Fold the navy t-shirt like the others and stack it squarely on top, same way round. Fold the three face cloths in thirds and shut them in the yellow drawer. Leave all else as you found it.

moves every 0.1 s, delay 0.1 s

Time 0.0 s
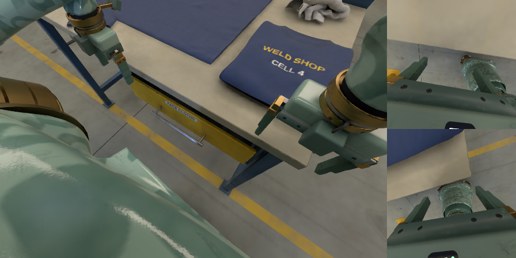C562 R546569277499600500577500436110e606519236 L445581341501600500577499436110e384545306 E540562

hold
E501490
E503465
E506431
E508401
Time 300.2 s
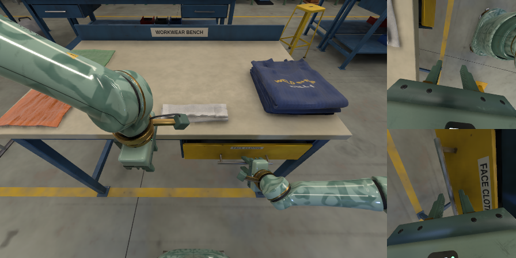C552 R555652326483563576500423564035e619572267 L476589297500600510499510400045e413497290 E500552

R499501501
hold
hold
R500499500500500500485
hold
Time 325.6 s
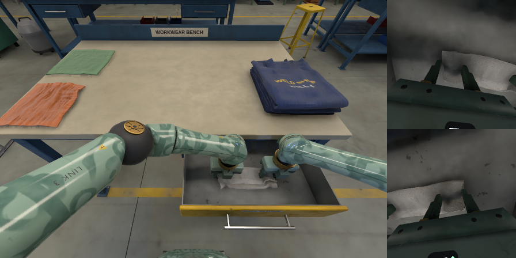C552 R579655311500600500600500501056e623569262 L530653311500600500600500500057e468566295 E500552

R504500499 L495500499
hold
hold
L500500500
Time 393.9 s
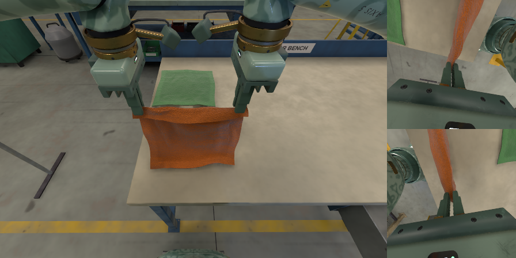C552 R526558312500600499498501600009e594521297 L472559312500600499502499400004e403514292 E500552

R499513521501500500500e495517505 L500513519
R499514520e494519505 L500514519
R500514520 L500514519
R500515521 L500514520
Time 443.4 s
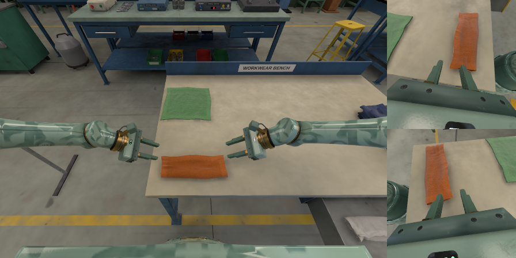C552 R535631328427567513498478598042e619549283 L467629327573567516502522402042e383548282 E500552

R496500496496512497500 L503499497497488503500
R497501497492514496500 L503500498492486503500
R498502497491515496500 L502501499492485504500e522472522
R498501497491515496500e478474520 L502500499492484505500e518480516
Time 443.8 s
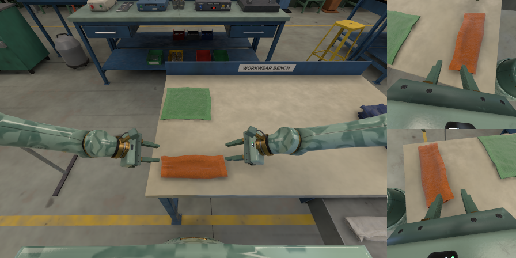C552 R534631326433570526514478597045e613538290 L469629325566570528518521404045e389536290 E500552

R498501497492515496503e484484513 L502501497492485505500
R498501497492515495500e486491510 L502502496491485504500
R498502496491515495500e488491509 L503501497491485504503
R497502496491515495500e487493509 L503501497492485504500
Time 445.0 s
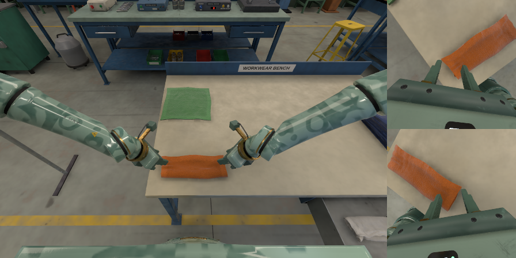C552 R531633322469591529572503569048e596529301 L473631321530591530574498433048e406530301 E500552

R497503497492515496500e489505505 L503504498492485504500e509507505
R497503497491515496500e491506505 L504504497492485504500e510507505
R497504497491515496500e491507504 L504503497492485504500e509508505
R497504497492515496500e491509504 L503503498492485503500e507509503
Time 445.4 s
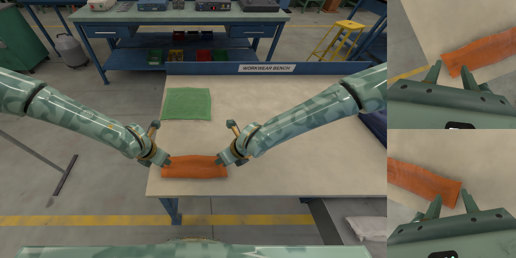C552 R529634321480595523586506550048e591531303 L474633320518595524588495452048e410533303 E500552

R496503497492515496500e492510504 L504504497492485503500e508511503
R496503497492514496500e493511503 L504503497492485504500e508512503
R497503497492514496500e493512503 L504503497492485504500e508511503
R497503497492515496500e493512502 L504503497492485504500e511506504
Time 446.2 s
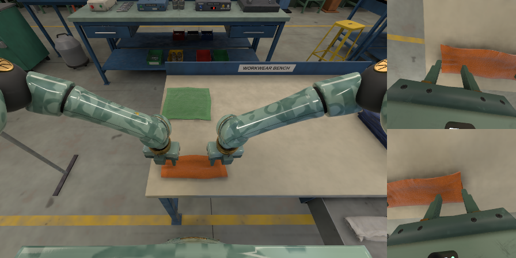C552 R526638318498600503600501506048e584539306 L478636317501600503600499497048e419539306 E500552

hold
hold
L500500499500500500500
R501501500 L500501500
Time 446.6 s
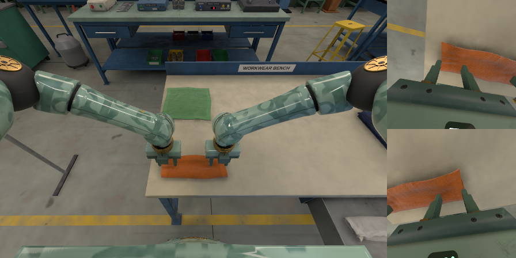C552 R526638318500600500600500501048e583539306 L478636317500600500600500502048e420539306 E500552

R501507502 L501507501
R501513504500500501500 L501513501
R500515504 L501515502
R500514504 L501514502
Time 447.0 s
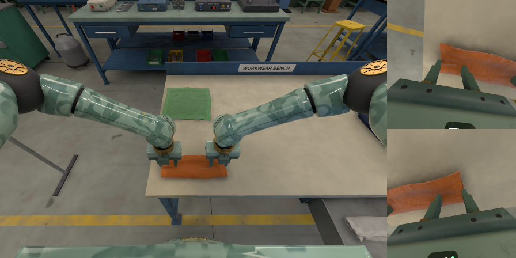C552 R526641319500600500600500501048e583542306 L478639317500600500600500502048e421542306 E500552

R500509503 L501509501
hold
hold
hold
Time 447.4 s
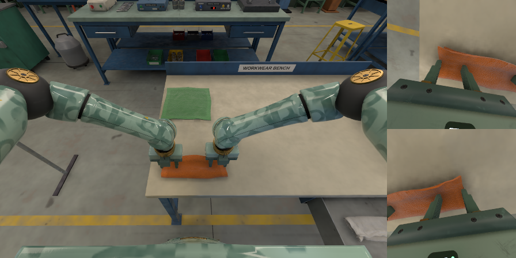C552 R526645320500600500600500501048e582545306 L478643318500600500600500502048e422545306 E500552

hold
R500501500 L500501500
L500502500
R500501499 L500503499
R500502499 L500503499
L500503500
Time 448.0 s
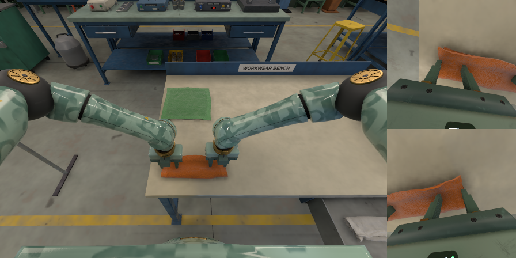C552 R526645320500600500600500501048e582545306 L478644318500600500600500502048e422545306 E500552

hold
R500502500 L500502499
hold
L500503500
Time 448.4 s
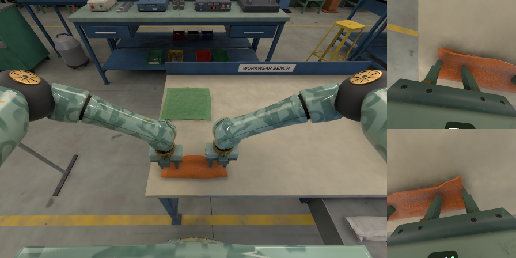C552 R526646320500600500600500501048e582546306 L479644318500600500600500502048e422546306 E500552

hold
R500502500
R500503500500500500495 L500502499500500500495
L501503500
R499502499500500500493 L501503500500500500493
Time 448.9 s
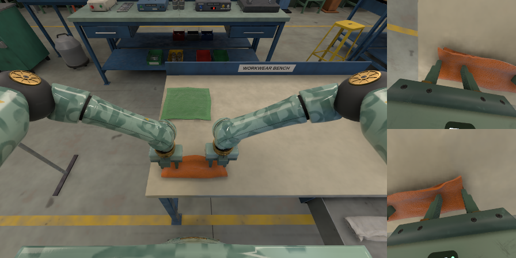C552 R526646320499600500600501501043e582546306 L479645318500600500600500502043e422546307 E500552

R498502499 L502502500
R497502499500500500494 L501503500499500501494
R497502499 L502503500
R498503500500500499493 L502503500500500501493
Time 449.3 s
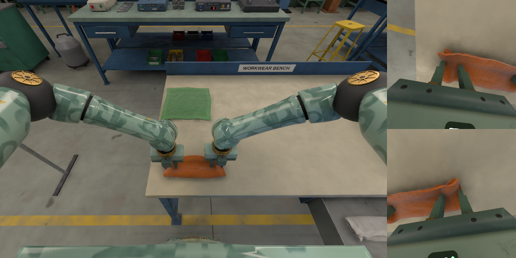C552 R525646320499600500600501501031e581546306 L480645318500600500600500502031e423546307 E500552

R497503500 L502503500
R498502499500500500493 L502503499500500500494
R497502499 L503503499
R498503499499500500493 L502503499500500500493
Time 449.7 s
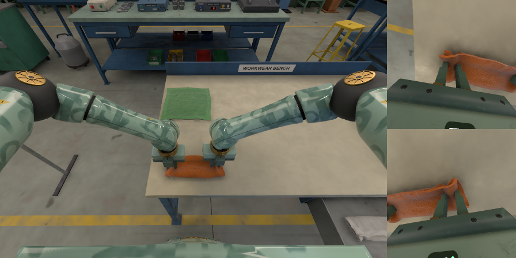C552 R524646320499600501600501502019e580546307 L481645318500600500600500502019e424546307 E500552

R497503499 L502503499
R498503500500500500493 L502503500500500500493
R498503500500500500493 L503503500500500500493
R498503499500500499495 L502503500
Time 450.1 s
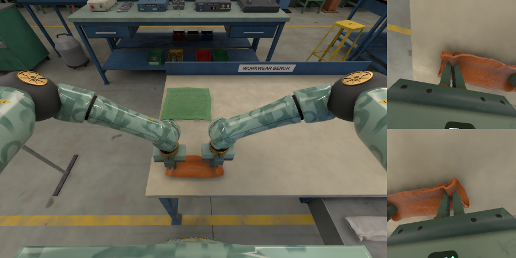C552 R522646320499600500600501502009e579546307 L482645319500600500600500502006e425546307 E500552

R497503499500500500495 L502503500
R497503500 L503503499
L502503499499500500490
R499502499
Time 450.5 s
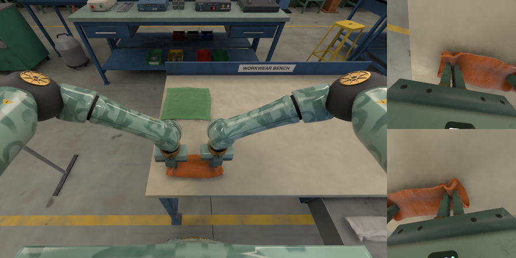C552 R521646320499600501600501502008e578547307 L483645318500600500600500502005e426547307 E500552

hold
L500503500500500500500
R500503499
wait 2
R500497499 L499497500
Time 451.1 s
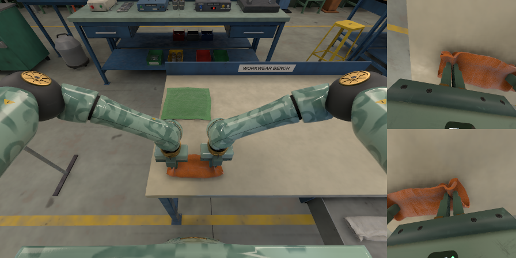C552 R521646320499600501600501502008e578546307 L483645318500600500600500501005e426547307 E500552

R501490499 L499491500
R501487499 L498487500
R501486499 L498485499
R501491499 L499490499
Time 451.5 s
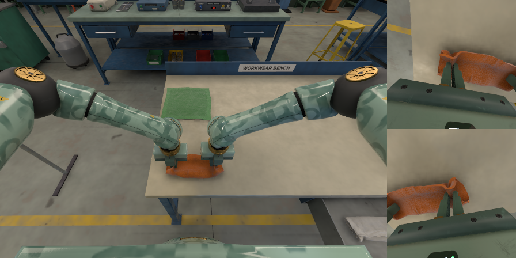C552 R522642320499600500600501502008e580543307 L483640318500600500600500501005e424543307 E500552

hold
R500499500
hold
hold
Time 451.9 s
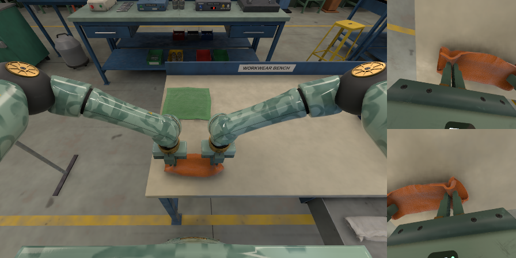C552 R522640320499600500600501502008e580542307 L483639318500600500600500501005e424542307 E500552

hold
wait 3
R500505499 L500505499
R499510499 L500510499
R499513500 L500512500
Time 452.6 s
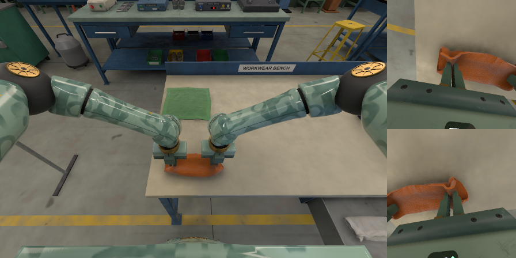C552 R522641320499600500600501502008e580543307 L483640318500600500600500501005e425543307 E500552

R500512500 L500511500
L500507499
hold
R500501500
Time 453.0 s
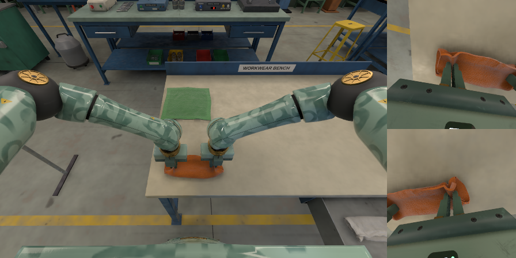C552 R522645320499600500600501502008e579546307 L483644318500600500600500501005e426546307 E500552

hold
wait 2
R502501499500500500510 L498501500500500500510
R504501500500500500514 L496501500500500500516
R505501500 L496500499
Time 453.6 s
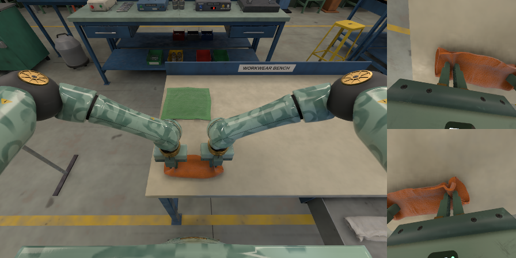C552 R522645320499600500600501502022e579546307 L482644318500600500600500501021e425546307 E500552

R504500500500500500507 L496500499500500500508
R504500499 L495501499
R504500499500500499507 L495501499500500500507
R504501500 L495500500
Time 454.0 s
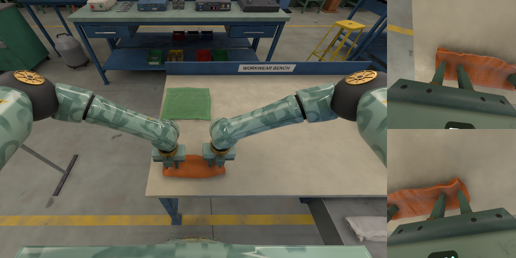C552 R524645320499600501600501502036e580546306 L481644318500600500600500501035e423546307 E500552

R504501500500500500507 L495500500500500501508
R505500500 L495501500
R505500500500500500507 L496501499500500500507
R504500500 L495500499
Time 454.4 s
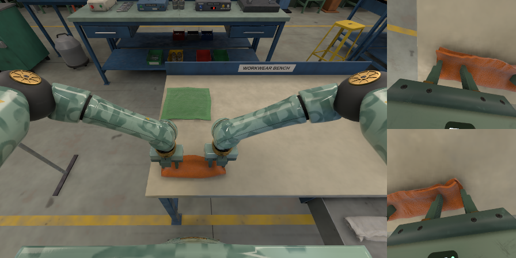C552 R526646320499600501600501502050e582546306 L479644318500600500600500501050e422546306 E500552

R503500499 L495500499
hold
R501500500
hold
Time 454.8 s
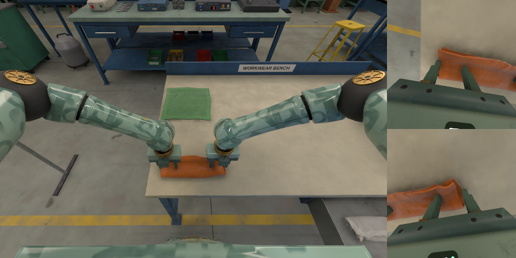C552 R527646320499600501600501502050e583546306 L477644318500600500600500501050e421546306 E500552

hold
R500496500 L500497500
R500492500 L501493500500500500503
R500490500500500500503 L501490501
R500491500 L501490501500499500497
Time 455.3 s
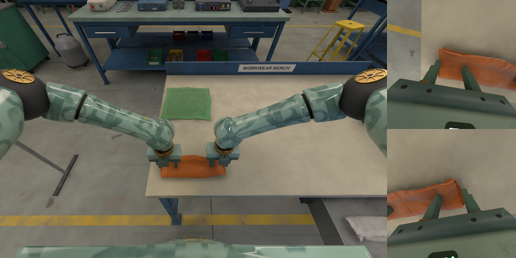C552 R527643320499600500600501502050e584544306 L478642318500600500600500501053e420544306 E500552

R500494500
hold
hold
L500499499
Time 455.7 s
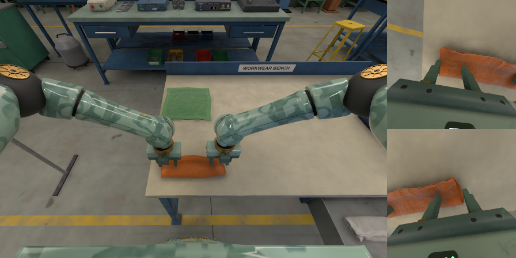C552 R527641320499600500600501502053e584543306 L478640318500600500600500502050e420543306 E500552

R500500499
hold
L500500500500500500503
hold
hold
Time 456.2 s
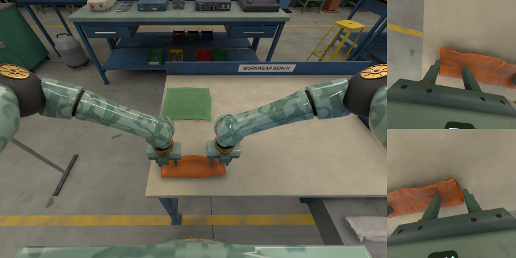C552 R527642320499600500600501502053e584543306 L478640318500600500600500502053e420543306 E500552

R494503500 L503503499
R488506500500500499503 L507506499500501500503
R486507501 L508507500
R487507501499501500500 L506506500
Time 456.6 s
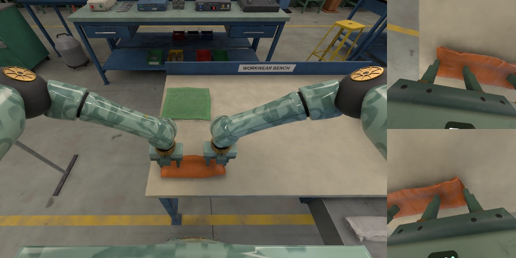C552 R523643320500600500600500502056e581544306 L480642318500600500600500501056e422544306 E500552

R492504500 L504504499
hold
hold
hold
hold
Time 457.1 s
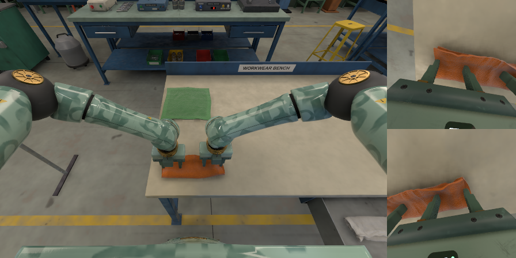C552 R521645320500600499600500501056e578546307 L481643318500600500600500501056e424546307 E500552

hold
R500501499 L500500500
R500502500 L500502500
R500502500 L500503499
R500502499 L500504499
R500503500 L500504500
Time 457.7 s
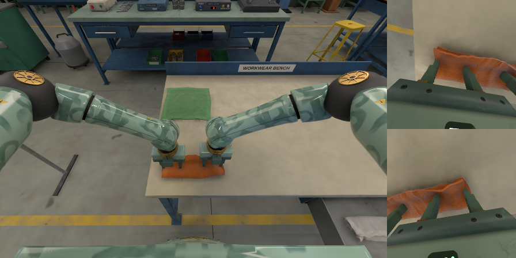C552 R521645320500600500600500501056e577547307 L481644318500600500600500501056e424546307 E500552

hold
L500503499
R500502500
R500503500
L500503500
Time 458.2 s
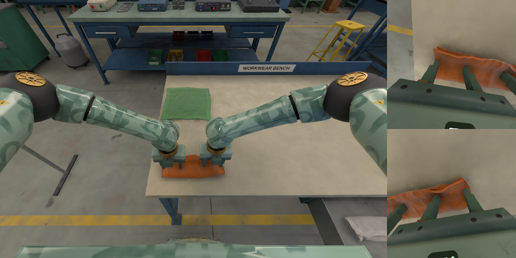C552 R521646320500600500600500501056e577547307 L481645318500600500600500501056e424547307 E500552

hold
R500503500
R500503500500500499496 L500504500500500501497
L501503500
R500503500 L501503499500500500497
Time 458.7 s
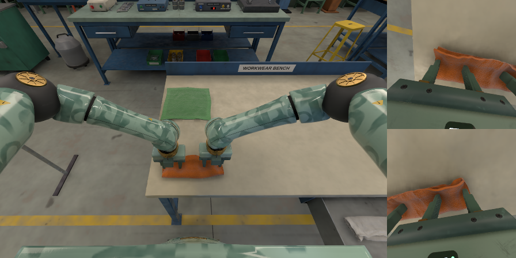C552 R520646321500600500600500501052e577547307 L481645318500600500600500501053e424547307 E500552

L500504499500500500490
R500503500500500500497 L500503499499500500497
L500503500499500501506
R500503500500500500496 L500504500500500501497
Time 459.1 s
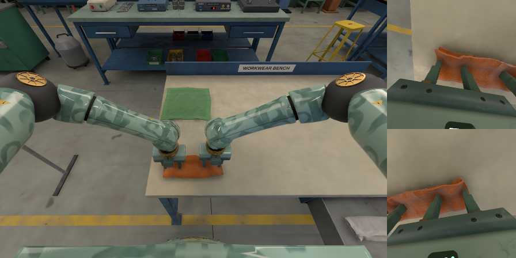C552 R520646320500600500600500501049e577547307 L481645318500600500600500501049e424547307 E500552

L501504500
R500503500
hold
R500503500500500499497 L500503500500500500497
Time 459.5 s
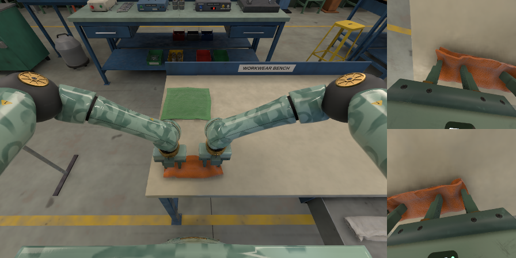C552 R520646321499600500600501501046e577547307 L482645318500600500600500501044e425547307 E500552

hold
R500503500499500499497 L500504499
hold
R500504500500500500497 L500503500500500500497
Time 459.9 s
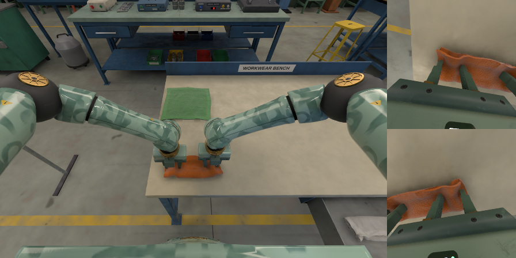C552 R520646320500600500600500501040e576547307 L482645318500600500600500501042e425547307 E500552

L501503500
R500503500500500499497 L501504500499500501496
hold
L500503500500500500500
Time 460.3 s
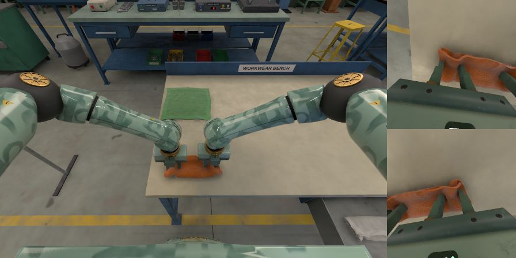C552 R519646320500600500600500501035e576548307 L483645318500600499600500501036e426547307 E500552

hold
R500503500500500500497 L500504500500500500496
R500503500500500500497
R500504500500500499495 L500503500500500501496
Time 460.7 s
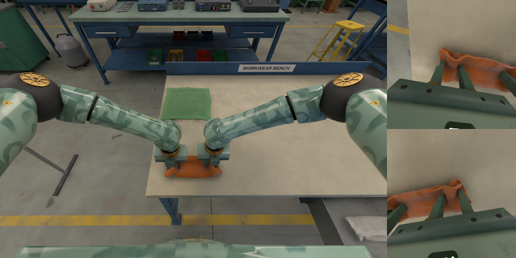C552 R519646320500600500600500501033e576548307 L483645318500600500600500501032e425547307 E500552

L500504500
R500503500
hold
R500503500499500500496 L500503500500500500496
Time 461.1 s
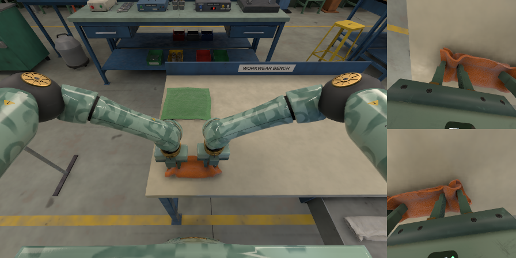C552 R519646320500600500600500501028e575548308 L483645318500600500600500501029e426547307 E500552

hold
L499504500
R501504500
R500504500500500499496 L499504500499500501495
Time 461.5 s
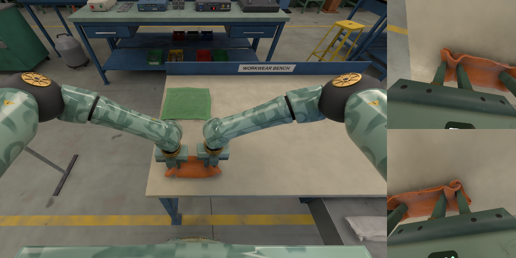C552 R518646320500600500600500502025e575548308 L483645318500600500600500501026e426547307 E500552

L500504500
R500503500500500500495 L499503500500500500495
L500504500
R501504500 L499504500
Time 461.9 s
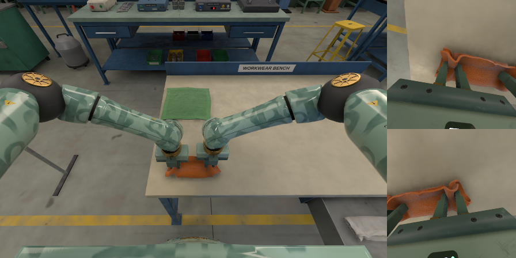C552 R518646320499600500600501502019e575548308 L484645318501600500600499501019e426547307 E500552

hold
R500503500500500499495 L499504500500500501495
hold
R500504500500500499494 L499504500500500501494
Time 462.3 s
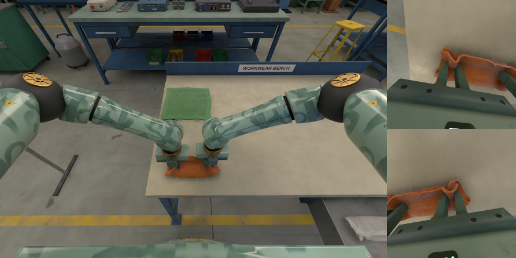C552 R518646320500600500600500502017e575548308 L484645318500600500600500501017e426547307 E500552

hold
R500504500500501500493 L500503500500500501492
R500503500500501500493 L500504500500500500492
R501503500500500499494 L499504500500500500494
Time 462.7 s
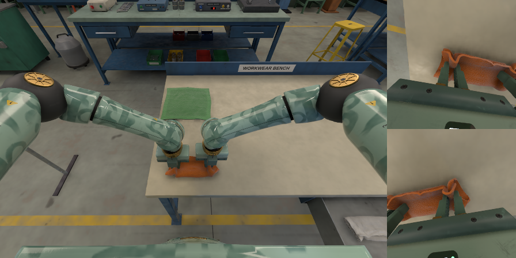C552 R517646320499600500600501501012e574548308 L484645318500600500600500501013e427547307 E500552

R501504500500500499494 L499504500500500501494
R501504500500500500494 L500504500499500501494
R500503500
L500503500500500500500
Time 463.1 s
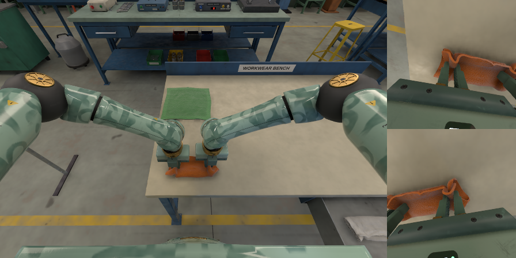C552 R517646320500600500600500502012e574548308 L484645319500600500600500501013e427547308 E500552

R500504500 L501503500
R500504500 L501504500
hold
R500503500
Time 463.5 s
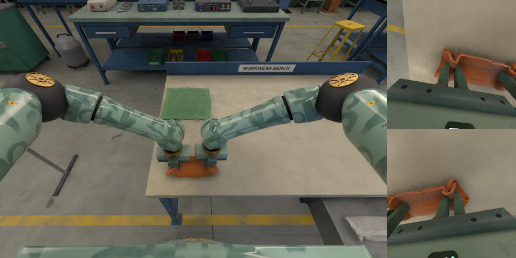C552 R517646320500600500600500502012e574548308 L485645318500600500600500501013e428547308 E500552

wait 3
R500497500 L500497500
R501491500 L500491501
R501487501 L500487501
R501483500 L500483501
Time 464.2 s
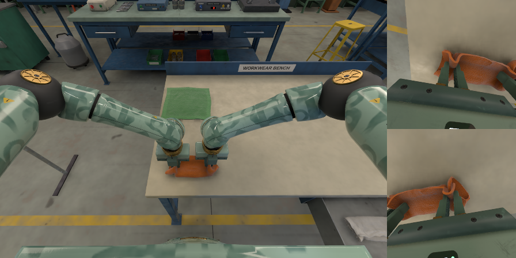C552 R517644320500600500600500501011e575546307 L485642318500600500600500501013e427546307 E500552

R501477500 L499477502
R501471501 L499471503
R501469501499500499500 L499469503
R502471500 L499471503
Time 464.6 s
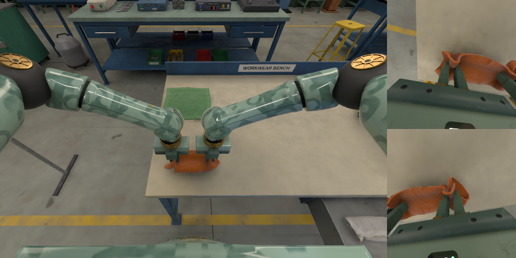C552 R517633321500600500600500501011e577539308 L485631320500600500600500501013e425539307 E500552

R501482500 L499482501
L499494500
hold
hold
